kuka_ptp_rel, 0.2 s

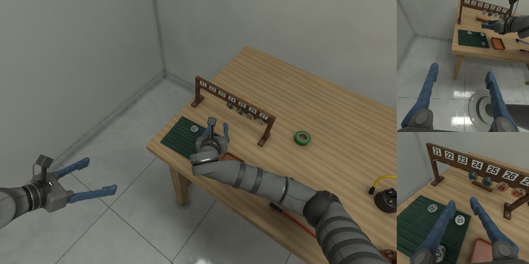R joints 50 11 -74 93 27 -110 -79, 652 -20 82, 84 -20 -50, -8 -97 25, 39. L joints 34 106 -64 131 127 -13 137, 415 349 155, 59 -52 -62, -63 -77 5, 124. Camera 132 42 829, 56 1 -83, 3 -100 0

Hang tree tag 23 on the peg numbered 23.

R: PTP_REL {A1 -3.58, A2 -6.15, A3 5.13, A4 -6.60, A5 -3.60, A6 -5.14, A7 11.15}
L: PTP_REL {A1 -0.11, A2 0.01, A3 0.11, A4 0.03, A5 -0.11, A6 0.04, A7 0.11}
